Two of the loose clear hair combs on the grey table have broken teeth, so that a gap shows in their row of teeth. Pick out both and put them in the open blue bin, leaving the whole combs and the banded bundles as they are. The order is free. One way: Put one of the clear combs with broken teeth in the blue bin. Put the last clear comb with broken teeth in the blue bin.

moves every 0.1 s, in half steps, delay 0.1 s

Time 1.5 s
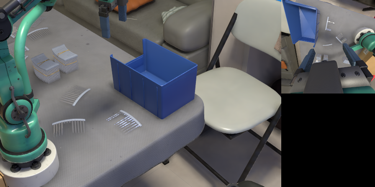C537 R478621481498600504458503409076

hold
R492516499499496504500
R481542495498488512500
R469566491499480518500
R461582490498476522500
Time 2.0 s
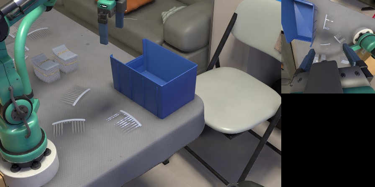C537 R475627480493600503463500407076

R457590489500474524500
R457588489500472526500
R457590489502472525500
R459588491502474523500
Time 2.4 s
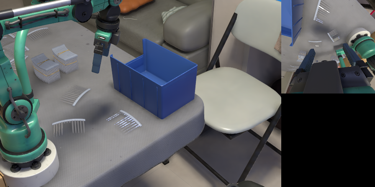C537 R466647478474597500483495402076

R459588489503476521500
R459590489503476521500
R459588489503478519500
R459586489503480517500
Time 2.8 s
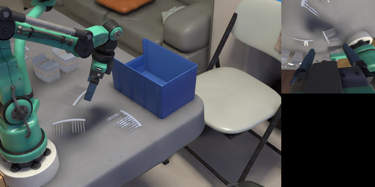C537 R456669475458591496504497400076

R465578490504482513500
R473568492503486507500
R481556493501492504500
R490540496
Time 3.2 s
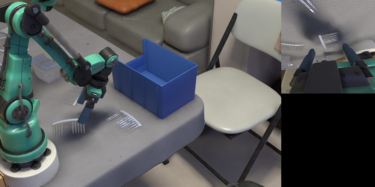C537 R449684474452588493515500401076

R496526499500498500500
hold
R500502500500500500500
hold
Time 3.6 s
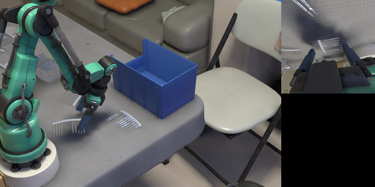C537 R449687473452588492516500401076

hold
R498502500500496500500
R496504499500492500500
R494510501500490498500
R496518499500492498500
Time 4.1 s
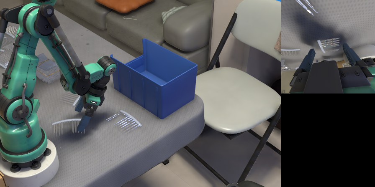C537 R448689473453588490521500402076

R498520500500494500500
R500516500
R500510500
R500504500
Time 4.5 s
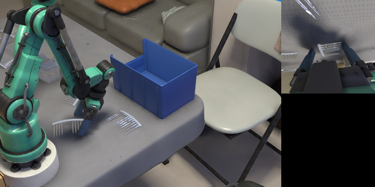C537 R448692473454588489523500403076

hold
hold
R500500500500500500478
hold
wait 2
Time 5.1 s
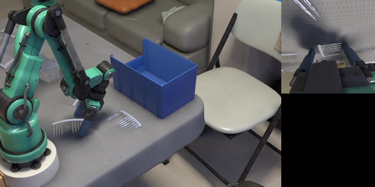C537 R448692473453588489523500403060

hold
hold
R502496500500500500493
R505478505502504498500
R511460510506508499500
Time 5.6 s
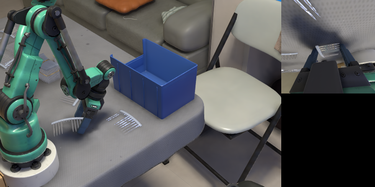C537 R448691474454588489523500403059

R520456515508512499500
R524462516511512498500
R513478510
R504494503502502500500
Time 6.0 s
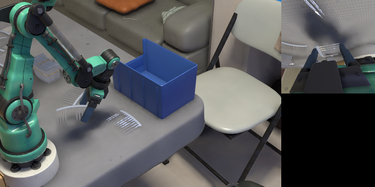C537 R452683476454589499515506401059

hold
R500500500
R505494505502504498500
R523474518511514498500
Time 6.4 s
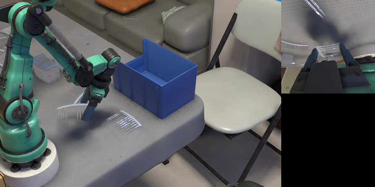C537 R452682477454589499515507401059

R545452534519526497500
R558438544525534496500
R565432551527540494500
R567432551525544496500
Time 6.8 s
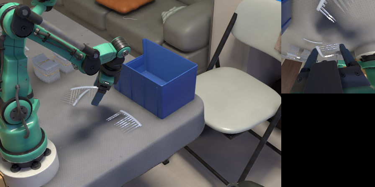C537 R462671484459589522494521402059

R569436552520546501500
R575444553511546506500
R579454551502546511500
R581470550493542515500
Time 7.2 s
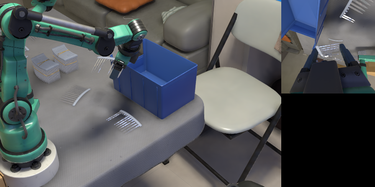C537 R480657497469584545458530415059

R585486550485540518500
R579512549479536519500
R569538548475534518500
R540570539479526515500
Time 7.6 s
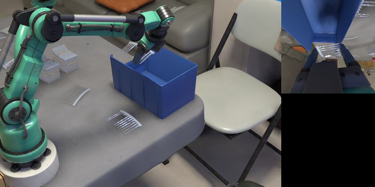C537 R498658507470586541432511427059

R514590527484516510500
R499596516489506504500
R494594509493502503500
R495580505496502501504
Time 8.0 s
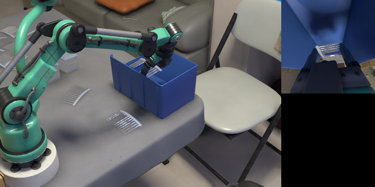C537 R499676511468588536427502432059

R495568503
R498550502
R500532500
R500516500
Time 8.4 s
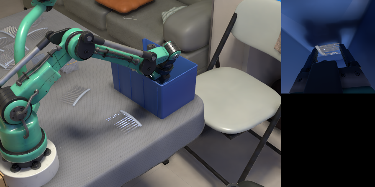C537 R498689512468588535426500433059

hold
R500500500
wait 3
R500500500500500500517
hold
hold
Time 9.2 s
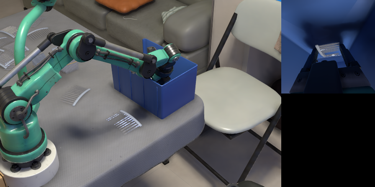C537 R498691512468588535426500432060

hold
hold
hold
R500492500
R500464498
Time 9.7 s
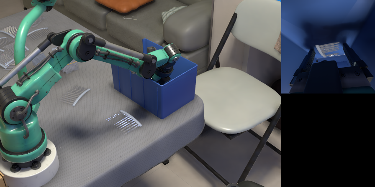C537 R498690512468588535426500432076

R502432498498500498500
R502410498493500493500
R505398497490502488500
R506394491483502481500
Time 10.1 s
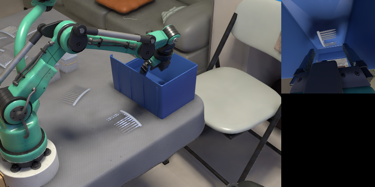C537 R499672512473591531426501433076

R503400480476502474500
R494420465467502468500
R478446448461504465500
R457480430458504471500
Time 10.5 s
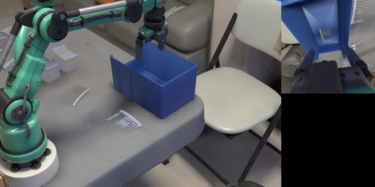C537 R498655506491599512425502434076

R441508417457504477500
R436516410455506476500
R439518413456504471500
R455536428457500467500
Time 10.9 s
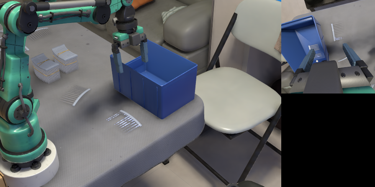C537 R484656486515596476423496437076

R471560443459496465500
R484582459465496466500
R494592473471496469500
R499588484479498478500
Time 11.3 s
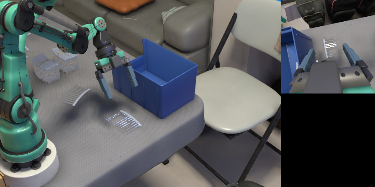C537 R480670477536582455423498436076

R500574490488500486500
R501560494493500491500
R500540498
R500522500
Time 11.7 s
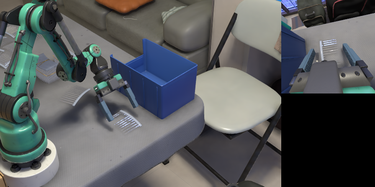C537 R480685474544573448424501435076

hold
hold
R500500500
R500510502500498500500
R500520502498496500500
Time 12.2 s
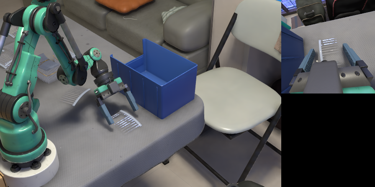C537 R480687475544573448424500435076

R500522502
R500520502
hold
hold
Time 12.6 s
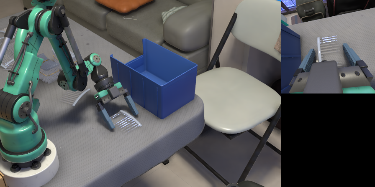C537 R480692475545573448425500434076

R500500500
hold
R500500500500500500478
hold
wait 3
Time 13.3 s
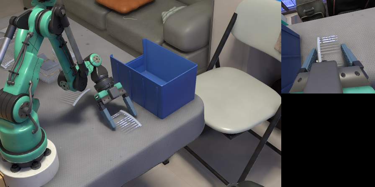C537 R480692475545573448425500434059

hold
R500498500
R500482500502500500491
R500464500
R500456500
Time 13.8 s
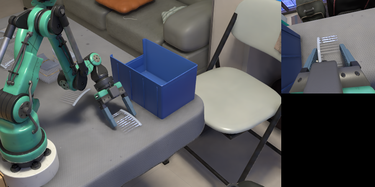C537 R480689475545573449425500434059

R502458502
R502474502
R500492500
hold
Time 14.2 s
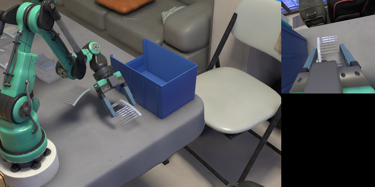C537 R480682475545573449425500434059

hold
R503464505500500498500
R507426509501500496500
R510410514501498496500
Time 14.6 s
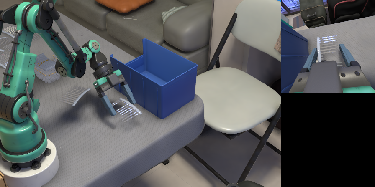C537 R481679476545573449425501434059

R517408519501496496500
R535416534498494498500
R550436551494492499500
R560464567493488505500
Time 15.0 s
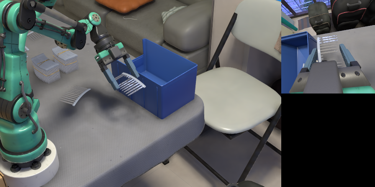C537 R485660481548572450427502432059

R565490575496486512500
R566512580504488515500
R561528573508490515500
R551556545510500512500
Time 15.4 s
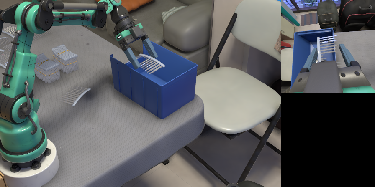C537 R499656496547575453433496426059

R542582517513508506500
R531596499512512502500
R520596489508512499500
R510584489504510499500
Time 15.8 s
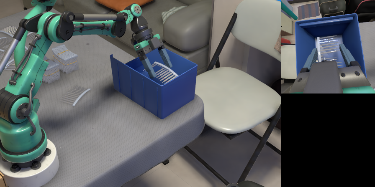C537 R508672502541581457430498428059

R506568491502506500500
R503552494502504500500
R502536498
R500518500
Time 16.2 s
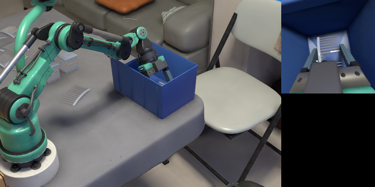C537 R510688500539582457426500432059

hold
hold
hold
R500502500500500502517
hold
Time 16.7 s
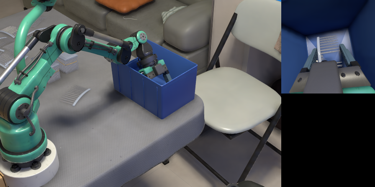C537 R510690500539581457426500432059

hold
hold
hold
hold
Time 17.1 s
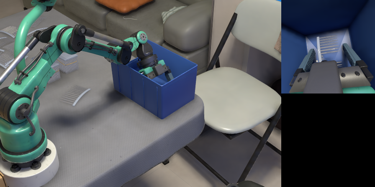C537 R510690500539581457426500432076

R500482500
R500456500
R498432502502500500500
R498414502504500503500
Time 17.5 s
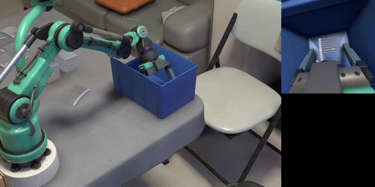C537 R510684500539582457426500432076

R498404502507500505500
R498404502511498506500
R499410504518494501500
R499420506528486492500
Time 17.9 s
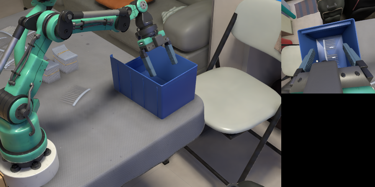C537 R509663500537586464427502432076

R499440506533480485500
R497462504534474479500
R496472499530474479500
R495470495527478482500
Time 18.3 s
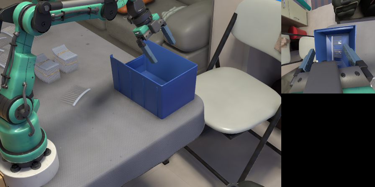C537 R509651501551586492441528424076

R495476495520486489500
R496488497509494495500
hold
hold
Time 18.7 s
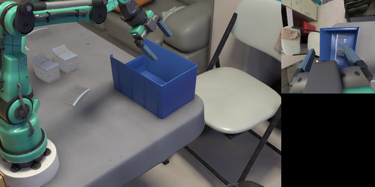C537 R508647500557582506450540423076

hold
hold
hold
hold
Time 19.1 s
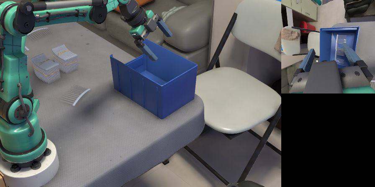C537 R508647500557582506450540423076

hold
hold
hold
hold
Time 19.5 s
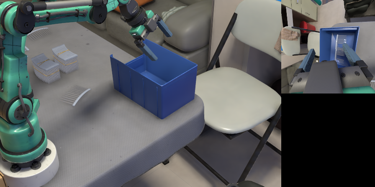C537 R508647500557582506450540423076

done
